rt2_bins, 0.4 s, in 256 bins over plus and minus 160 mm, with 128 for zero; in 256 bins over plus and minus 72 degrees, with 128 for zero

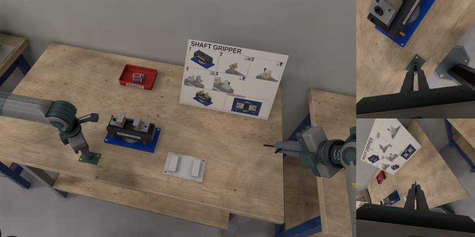R 726 -303 264, 30 49 -82, -32 -75 -57, 5. L 444 316 56, 0 -1 -100, -46 -89 0, 12. Base. Camera 249 -193 941, 49 27 -83, 51 -86 3

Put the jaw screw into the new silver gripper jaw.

0 128 128 128 128 128 128 255 143 117 172 128 128 124 255 128 128 128
